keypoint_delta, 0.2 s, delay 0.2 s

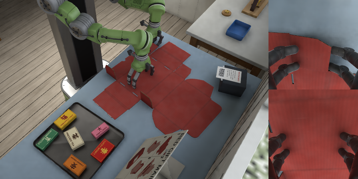R 39 959 794, 1 100 -1, 72 0 70, 106, tips 19 -61 147, 18 60 146, -18 62 146, -18 -60 147. L 100 969 1027, -6 100 -7, 69 9 72, 55, tips 18 37 134, 18 -34 134, -18 -34 134, -18 37 134. Base. Camera 976, 1 80 60, 100 -1 0

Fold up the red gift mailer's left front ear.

R497512499492500498502499506t500500500i500506499m500500500r500497499 L491469489495501496502501502t500495499i500500500m500500500r500496500 B500500500
